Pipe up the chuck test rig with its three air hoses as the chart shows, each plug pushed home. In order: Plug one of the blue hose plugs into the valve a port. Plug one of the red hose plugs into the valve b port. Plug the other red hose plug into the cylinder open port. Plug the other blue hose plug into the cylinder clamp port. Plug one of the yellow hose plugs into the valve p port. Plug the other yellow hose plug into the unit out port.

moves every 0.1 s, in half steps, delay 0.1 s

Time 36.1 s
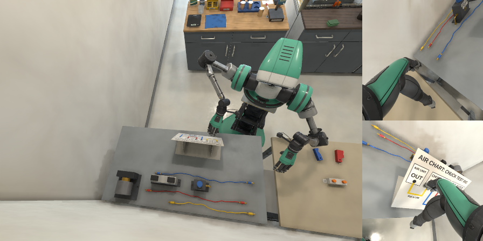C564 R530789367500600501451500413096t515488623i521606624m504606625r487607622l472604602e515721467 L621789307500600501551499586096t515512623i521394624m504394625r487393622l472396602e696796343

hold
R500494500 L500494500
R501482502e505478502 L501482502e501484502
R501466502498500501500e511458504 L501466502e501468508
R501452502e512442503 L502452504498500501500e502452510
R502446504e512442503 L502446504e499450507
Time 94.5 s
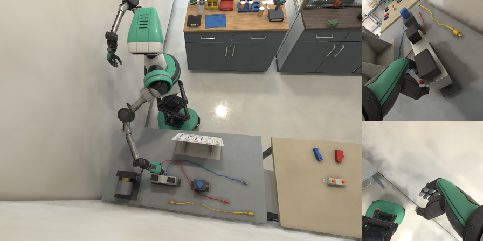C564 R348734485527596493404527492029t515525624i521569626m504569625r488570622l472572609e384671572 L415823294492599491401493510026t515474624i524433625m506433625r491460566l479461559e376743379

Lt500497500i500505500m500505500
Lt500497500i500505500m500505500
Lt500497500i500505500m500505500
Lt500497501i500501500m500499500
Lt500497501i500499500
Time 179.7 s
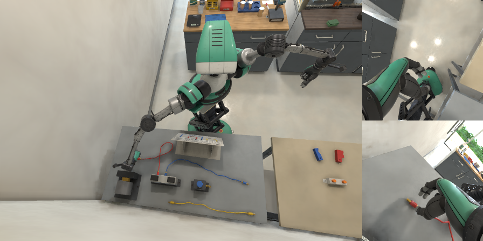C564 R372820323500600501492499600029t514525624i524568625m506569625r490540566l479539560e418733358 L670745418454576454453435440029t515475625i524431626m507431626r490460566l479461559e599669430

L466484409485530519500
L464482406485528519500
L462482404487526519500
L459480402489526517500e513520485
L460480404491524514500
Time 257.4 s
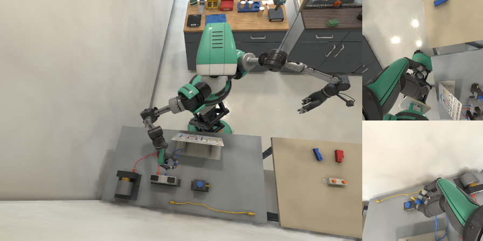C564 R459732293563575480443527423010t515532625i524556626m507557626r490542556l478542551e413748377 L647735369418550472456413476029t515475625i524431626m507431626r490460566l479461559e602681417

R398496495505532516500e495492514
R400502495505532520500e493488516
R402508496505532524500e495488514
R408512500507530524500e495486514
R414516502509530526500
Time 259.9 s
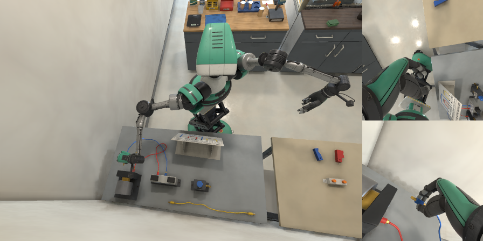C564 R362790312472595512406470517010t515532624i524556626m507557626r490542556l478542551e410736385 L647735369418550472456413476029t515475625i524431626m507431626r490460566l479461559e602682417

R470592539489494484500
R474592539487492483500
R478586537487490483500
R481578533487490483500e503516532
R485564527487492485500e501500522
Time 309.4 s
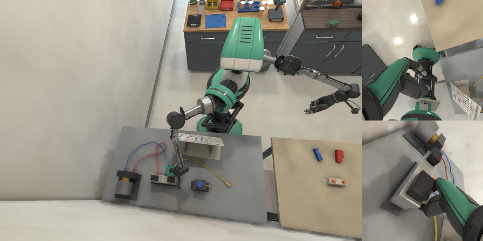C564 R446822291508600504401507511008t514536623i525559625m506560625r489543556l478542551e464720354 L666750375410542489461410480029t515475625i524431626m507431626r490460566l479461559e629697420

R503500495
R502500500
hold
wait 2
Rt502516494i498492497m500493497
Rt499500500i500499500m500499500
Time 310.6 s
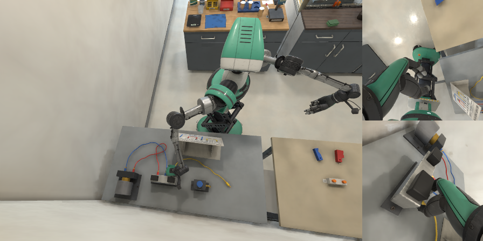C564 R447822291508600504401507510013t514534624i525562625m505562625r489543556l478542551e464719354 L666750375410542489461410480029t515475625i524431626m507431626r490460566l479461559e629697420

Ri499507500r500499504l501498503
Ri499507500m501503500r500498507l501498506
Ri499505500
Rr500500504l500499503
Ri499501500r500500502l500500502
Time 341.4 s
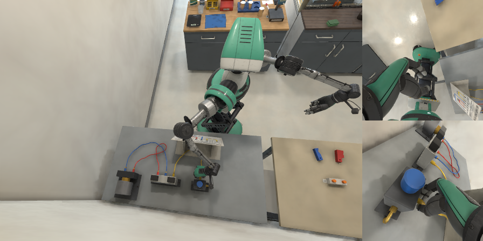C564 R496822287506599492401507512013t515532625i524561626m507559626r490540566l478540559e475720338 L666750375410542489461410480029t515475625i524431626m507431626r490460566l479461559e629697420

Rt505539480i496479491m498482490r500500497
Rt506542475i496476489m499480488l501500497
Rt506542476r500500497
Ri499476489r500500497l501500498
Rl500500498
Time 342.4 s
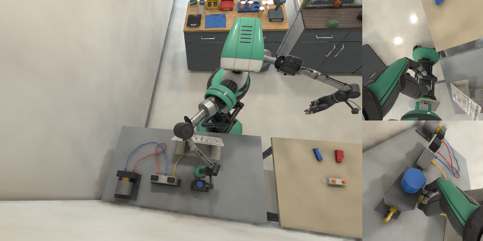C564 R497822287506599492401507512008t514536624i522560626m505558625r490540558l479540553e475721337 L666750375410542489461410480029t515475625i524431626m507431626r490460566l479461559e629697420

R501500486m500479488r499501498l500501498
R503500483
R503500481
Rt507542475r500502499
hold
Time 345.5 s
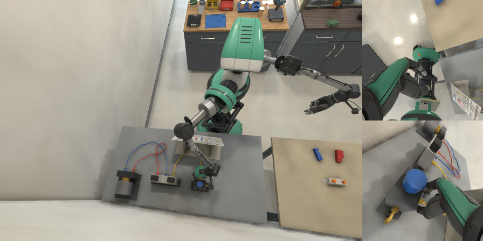C564 R496823286506599492401507512035t515523625i524573626m507573626r490540564l478539556e476721337 L666750375410542489461410480029t515475625i524431626m507431626r490460566l479461559e629697420

R502462514496500501500m499499500l501500502
R511440518496498501500t500502500e473482533
R522426518496492501500m500499500l500500502
R539420511496484499500
R553422503496476499500l500500501
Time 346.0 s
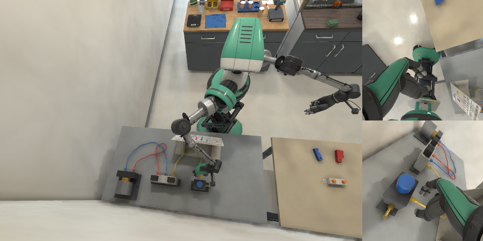C564 R499811289506599489401507509042t515519625i524575626m506575626r490540566l479539559e471717343 L666750374410542489461410480029t515475625i524431626m507431626r490460566l479461559e629697420

R566428492494468499500
R570434483494464499500
R573440479494462499500
R575446476493462497500
R573450477495462497500
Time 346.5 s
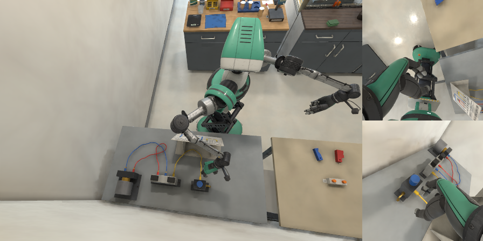C564 R515792287510599486402507481041t515519625i524575626m506575626r490540566l478539559e470715345 L666750375410542489461410480029t515475625i524431626m507431626r490460566l479461559e629697420

R575450476495462497500
R579452476495462497500
R581452477495462495500
R581452477495462495500
R584450479495464495500
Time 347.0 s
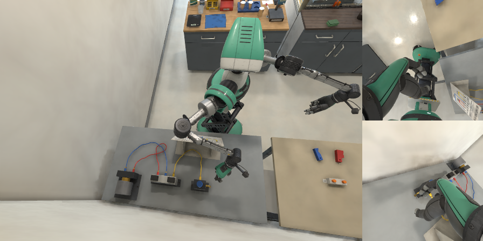C564 R536779281518598487415509448041t515519625i524575626m506575626r490540566l478539559e474718339 L666750375410542489461410480029t515475625i524431626m507431626r490460566l479461559e629697420

R584452481497464494500
R584452483497464494500
R582454483497466494500
R578458484497468494500
R565464486497474496500
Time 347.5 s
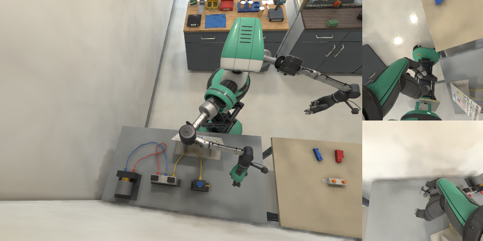C564 R558767276525596492437510423041t515519625i524575626m506575626r490540566l478539559e482723331 L666750375410542489461410480029t515475625i524431626m507431626r490460566l479461559e629697420

R547472492497480496500
R526484495
hold
hold
R498500502500500500500
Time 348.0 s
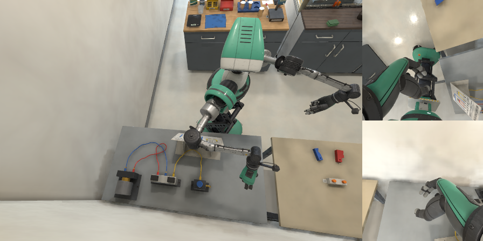C564 R569761274529596494449510415041t515519625i524575626m506575626r490540566l478539559e488726326 L666750374410542489461410480029t515475625i524431626m507431626r490460566l479461559e629697420

hold
R500500500
hold
R500500500
hold
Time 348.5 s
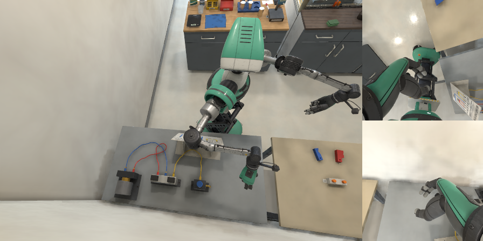C564 R569761274529596494449510415041t515519625i524575626m506575626r490540566l478539559e488726326 L666750374410542489461410480029t515475625i524431626m507431626r490460566l479461559e629697420

hold
hold
hold
hold
hold
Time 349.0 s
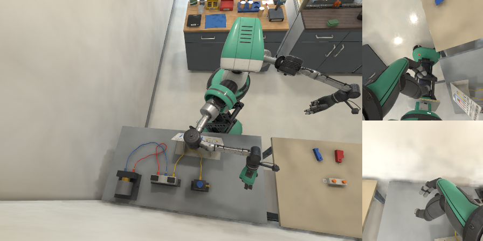C564 R569761274529596494449510415041t515519625i524575626m506575626r490540566l478539559e488726326 L666750375410542489461410480029t515475625i524431626m507431626r490460566l479461559e629697420

done
